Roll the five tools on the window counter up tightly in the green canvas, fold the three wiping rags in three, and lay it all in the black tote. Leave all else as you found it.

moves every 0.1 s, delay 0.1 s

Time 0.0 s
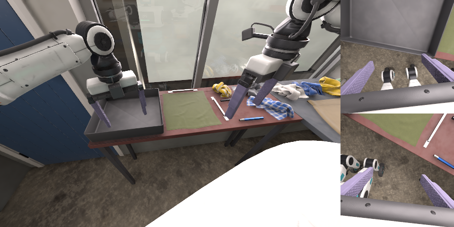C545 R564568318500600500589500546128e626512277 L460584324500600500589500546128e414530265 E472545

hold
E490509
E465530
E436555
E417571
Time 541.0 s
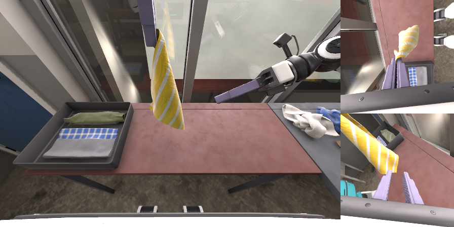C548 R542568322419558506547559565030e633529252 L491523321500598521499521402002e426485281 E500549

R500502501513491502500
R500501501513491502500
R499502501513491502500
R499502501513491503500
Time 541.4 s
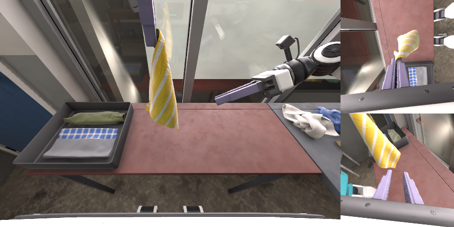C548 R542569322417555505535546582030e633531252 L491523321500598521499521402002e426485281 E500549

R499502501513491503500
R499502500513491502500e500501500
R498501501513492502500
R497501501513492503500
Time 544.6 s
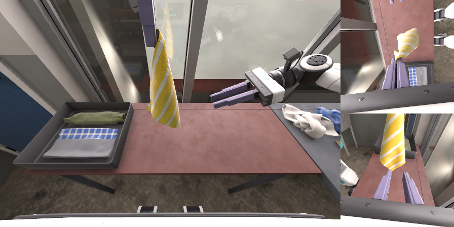C548 R540571323411546501501500600030e632535255 L491523321500598521499521402002e426485281 E500549

hold
hold
hold
L499500501500495499500
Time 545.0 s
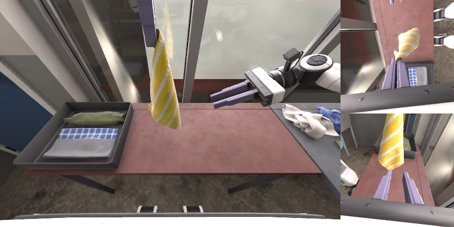C548 R540571323411546501501500600030e632535255 L491523321500598521499521402002e426485281 E500549

L499500501500490498500
L499500500500489498500
L499500500500489498500
L498500500500489497500
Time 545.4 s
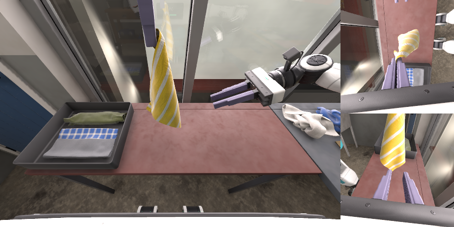C548 R540571323411546501501500600030e632535255 L491523321500598521510521403002e426485281 E500549

L498500500500489497500
L499500500500489498500
L500500500500489498500
L500500500500488498500
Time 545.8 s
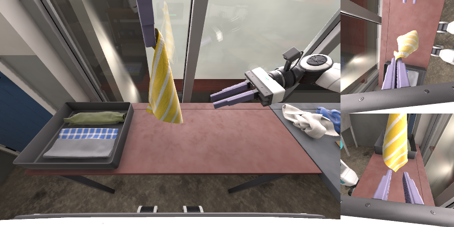C548 R540571323411546501501500600030e632535255 L490523321500598521527520406002e425485281 E500549

L499500500500488497500
L499499500500489497500
L499499500500489498500e500496496
L500500500500487498500
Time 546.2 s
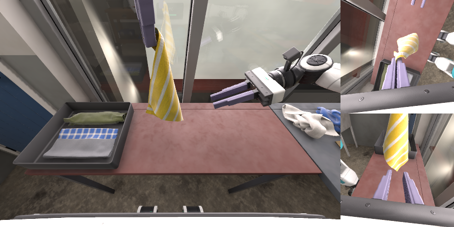C548 R540571323411546501501500600030e632535255 L490523321500598521544518412002e425484280 E500549

L500500500500486497500
L500500500500485496500
L500500500500485496500
L500500500500485497500
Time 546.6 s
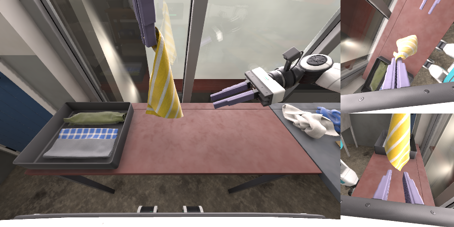C548 R540571323411546501501500600030e632535255 L490523321500598521562516423002e425483279 E500549

L500500500500485497500e501495495
L500500500500485497500
L500500499500485497500
L500500500500484497500
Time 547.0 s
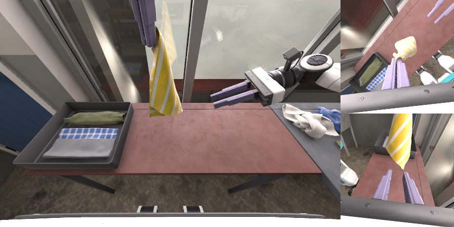C548 R540570323411546501501500600030e632535255 L490523321500598521579513440002e425481277 E500549

L500500500500485497500
L500499500500485497500
L500500500500485496500
L500500500500485496500
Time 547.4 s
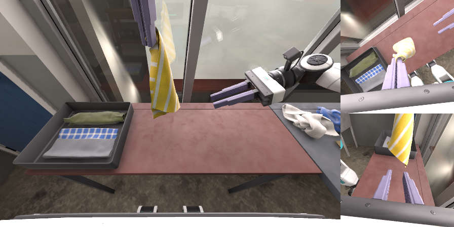C548 R540570323411546501501500600030e632535255 L490523321500598521591509460002e425480276 E500549

L500500500500485497500
L500500500500485497500e502495496
L500500500500485497500
L500500500500485497500
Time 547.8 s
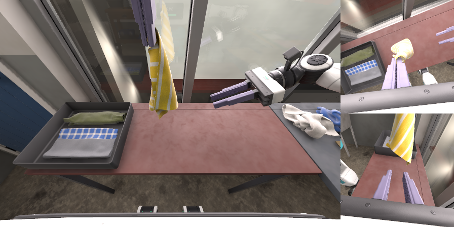C548 R540570323411546501501500600030e632535255 L490523321500598521598504482002e425479275 E500549

L500500500500485497500
L500500500500485496500
L500500500500485496500
L500500500500484497500
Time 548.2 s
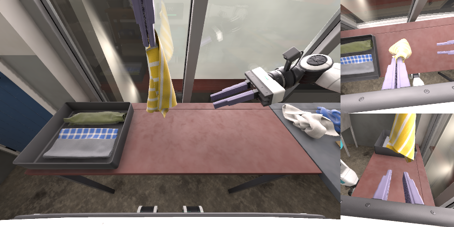C548 R540571323411546501501500600030e632535255 L490523321500598521600499505002e425478274 E500549

L501499500499485497500e503495495
L501499500500486497500
L500500500500487497500
L499501500500488497500
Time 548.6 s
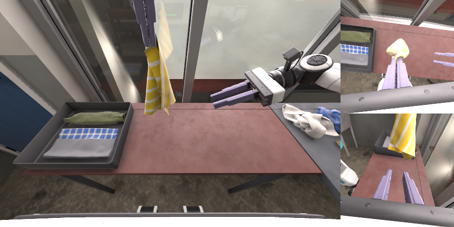C548 R540571323411546501501500600030e632535255 L490523321500598521596494528002e426477272 E500549

R499500500500501500500 L499500500500488498500
R498500500 L500500500500488498500
R497501499501501500500 L501500500500488497500
R496501499500501500500 L500500500500488497500
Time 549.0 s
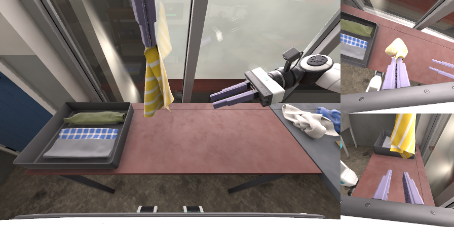C548 R539571323411546502502500600030e632535255 L490523321500598521589491545002e426476272 E500549

R495501500500501500500 L500500500500488498500
R494501500500501500500 L500500500500488498500
R493502500500502500500 L500500500500488497500e501496495
R493502499 L500499500500488497500
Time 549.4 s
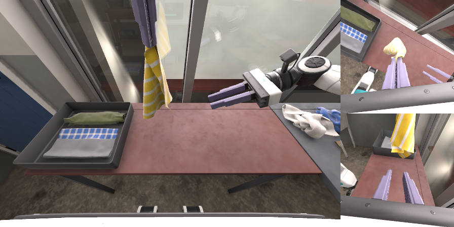C548 R537571323411546503504500600030e632536255 L490523321500598521579487560002e427475271 E500549

R493502499500501500500 L500499500500488497500
R492502499500501500500 L500500500500488497500
R491502499e499498502 L500500500500488498500
R490502499500501500500e498498502 L500500500500488498500
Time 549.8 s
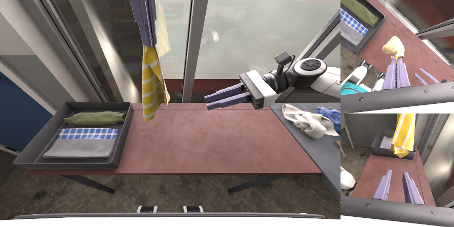C548 R534572323411546505506500600030e632536255 L490523321500598521566484574002e427474269 E500549

R490502500e499498502 L500500500500488497500
R490502499500501500500e499499502 L500500500500488497500
R490502499500502500500 L500500500500488497500
R490503499 L500500500500488498500
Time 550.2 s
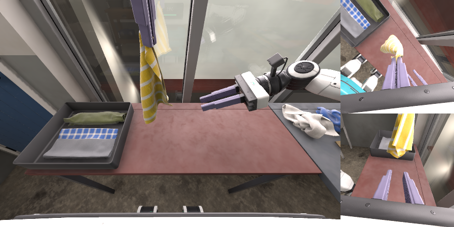C548 R529573323411546506507500600030e631535256 L490523321500598521550482584002e428473268 E500549

R490502499500501500500 L500500500500487498500
R490502500 L500500500500487497500
R491502499500501500500 L500500500500489497500
R494501499 L500500500500494499500
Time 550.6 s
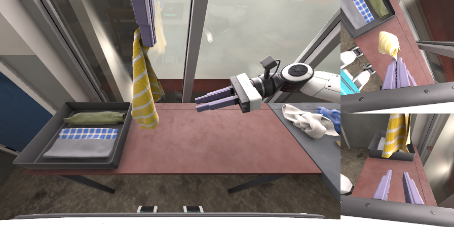C548 R525574322411546508509500600030e630535258 L490523321500598521532480592002e428472267 E500549

L500500500500498500500
hold
hold
hold
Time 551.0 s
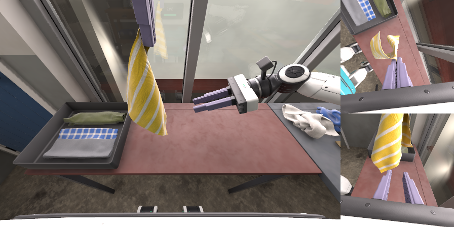C548 R523574322411546508510500600030e630535258 L490523321500598521527480594002e428472267 E500549

hold
hold
hold
hold
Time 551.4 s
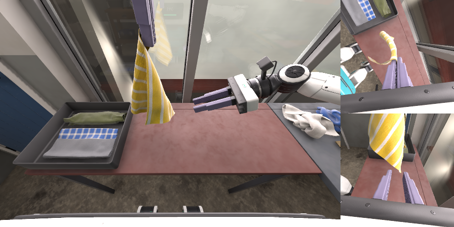C548 R523574322411546508510500600030e630535258 L490523321500598521527480594002e428472267 E500549

hold
hold
hold
hold
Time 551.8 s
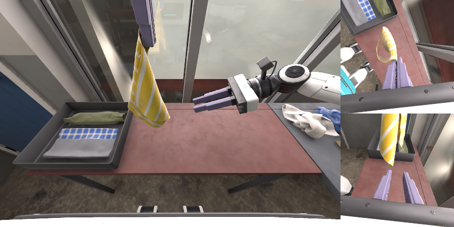C548 R524574322411546509510500600030e630535258 L490523321500598521527480594002e428472267 E500549

hold
hold
hold
hold
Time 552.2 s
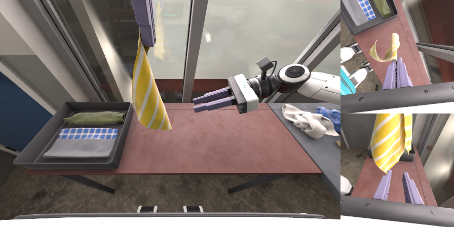C548 R524574322411546509510500600030e630535258 L490523321500598521527480594002e428472267 E500549

hold
hold
hold
hold
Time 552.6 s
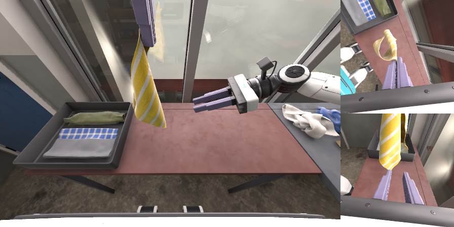C548 R524574322411546509510500600030e630535258 L490523321500598521527480594002e428472267 E500549

hold
hold
hold
hold
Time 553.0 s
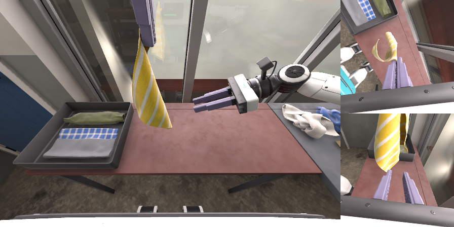C548 R524574322411546509510500600030e630535258 L490523321500598521527480594002e428472267 E500549

hold
hold
hold
hold
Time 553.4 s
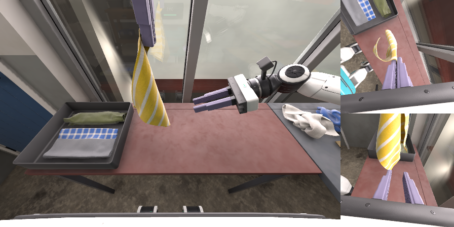C548 R523574322411546508510500600030e630535258 L490523321500598521527480594002e428472267 E500549

hold
hold
hold
hold
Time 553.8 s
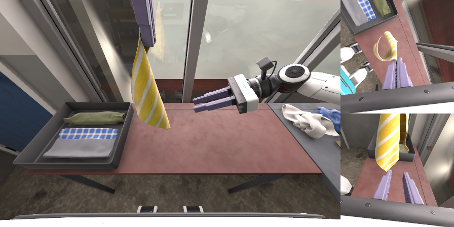C548 R523574322411546508510500600030e630535258 L490523321500598521527480594002e428472267 E500549

hold
hold
hold
hold
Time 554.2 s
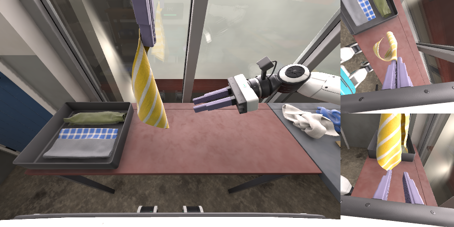C548 R523574322411546508510500600030e630535258 L490523321500598521527480594002e428472267 E500549

hold
hold
hold
hold
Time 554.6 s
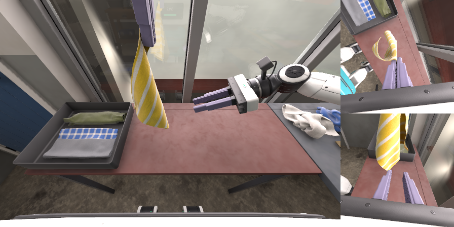C548 R523574322411546508510500600030e630535258 L490523321500598521527480594002e428472267 E500549

hold
hold
hold
hold
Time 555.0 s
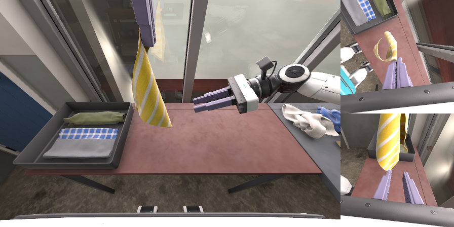C548 R524574322411546509510500600030e630535258 L490523321500598521527480594002e428472267 E500549

hold
hold
hold
hold
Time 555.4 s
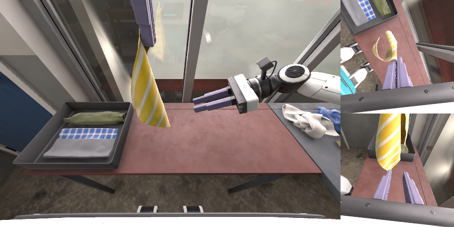C548 R524574322411546509510500600030e630535258 L490523321500598521527480594002e428472267 E500549

hold
hold
hold
hold
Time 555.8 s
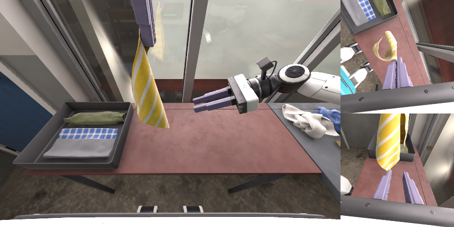C548 R524574322411546509510500600030e630535258 L490523321500598521527480594002e428472267 E500549

hold
hold
hold
hold
hold
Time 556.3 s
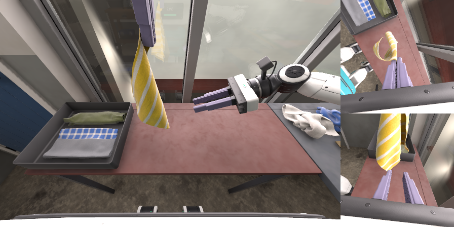C548 R523574322411546509510500600030e630535258 L490523321500598521527480594002e428472267 E500549

hold
hold
hold
hold
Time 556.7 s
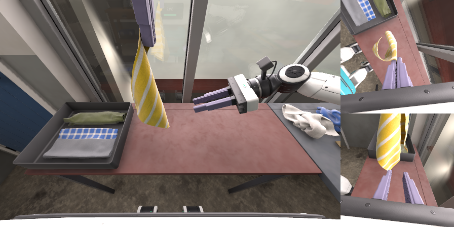C548 R523574322411546508510500600030e630535258 L490523321500598521527480594002e428472267 E500549

hold
hold
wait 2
R494498505500498500500
R488496510500496500500
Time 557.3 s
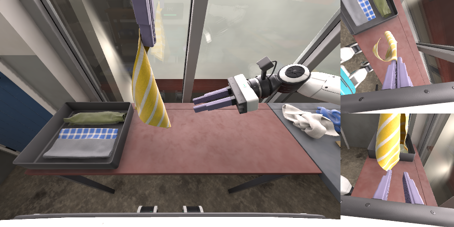C548 R524574322411546508510500600030e630535258 L490523321500598521527480594002e428472267 E500549

R485495511500495500500 L500500500
R485495510500495500500
R486494510500495500500e487504520
R486495509500495500500e486508518 Le501498497
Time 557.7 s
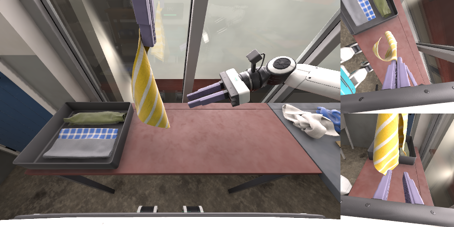C548 R518572327411546502503500600030e625535267 L490523321500598521527480594002e428472267 E500549

R486496508500495500500e486507517
R486496507500495500500e486504516
R486496507500496500500e486502515
R486496507500496500500e485505515
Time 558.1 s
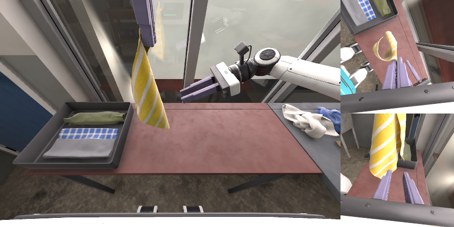C548 R512570330411546495494500600030e619538275 L490523321500598521527480594002e429472266 E500549

R486496506500497500500e485508514
R486497505500497500500e486506512
R486497505501497501500e486502512
R486497505501497500500e486498512
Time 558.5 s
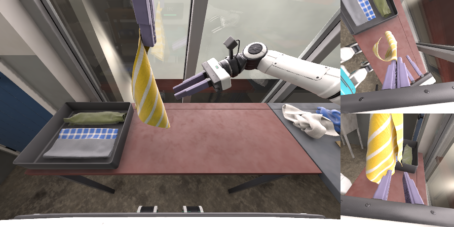C548 R505569333412546490489501599030e612540281 L490523321500598521527480594002e429472266 E500549

R487497505500496500500
R487497504500496500500
R486498503500497500500e484508510
R487498503500497500500
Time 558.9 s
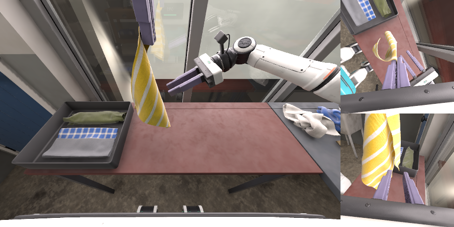C548 R499566335412545485483500599030e605539287 L490522321500598521527480594002e429471266 E500549

R493499502
R498500501
hold
hold
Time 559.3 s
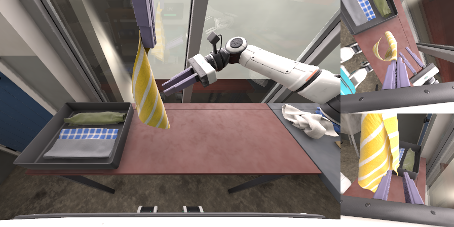C548 R496567336413545482480500598030e601542289 L490524321500598521527480594002e428472266 E500549

hold
R499504499500502503500
R498509498499504505500
R498511498499505506500
R497510498499504507500
